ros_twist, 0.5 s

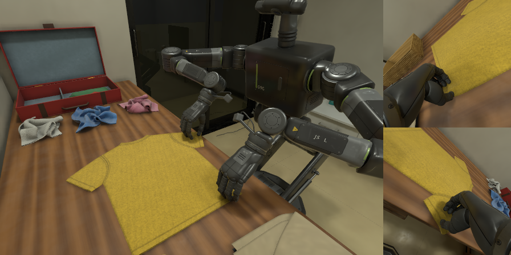R 420 -83 16, 0 1 -100, 100 0 0, 23, tips 15 28 125, 21 66 125, 4 65 125, -12 65 122, -28 67 109. L 495 214 16, 0 0 -100, -100 0 0, 21, tips 15 -29 125, 21 -65 125, 4 -65 125, -12 -65 122, -28 -67 109. Base. Camera 823 513 471, -47 -72 -51, -84 55 0

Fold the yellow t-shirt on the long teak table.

right_twist: {linear: {x: 0.011, y: 0.000, z: 0.001}, angular: {x: 0.00, y: 0.00, z: 0.00}}
right_gripper: {position: 0.006}
right_thumb: {thumb_x: 0.000, thumb_y: 0.015, thumb_z: 0.001}
right_index: {index_x: 0.000, index_y: -0.014, index_z: 0.000}
right_middle: {middle_x: 0.000, middle_y: -0.012, middle_z: 0.000}
right_ring: {ring_x: 0.000, ring_y: -0.015, ring_z: 0.000}
right_little: {little_x: 0.000, little_y: -0.017, little_z: 0.000}
left_twist: {linear: {x: 0.011, y: -0.001, z: 0.000}, angular: {x: 0.00, y: 0.00, z: 0.00}}
left_gripper: {position: 0.006}
left_thumb: {thumb_x: 0.000, thumb_y: -0.013, thumb_z: 0.000}
left_index: {index_x: 0.000, index_y: 0.013, index_z: 0.000}
left_middle: {middle_x: 0.000, middle_y: 0.014, middle_z: 0.001}
left_ring: {ring_x: 0.000, ring_y: 0.015, ring_z: 0.000}
left_little: {little_x: 0.000, little_y: 0.016, little_z: 0.000}
cmd_vel: {linear: {x: 0.000, y: 0.000}, angular: {z: 0.000}}
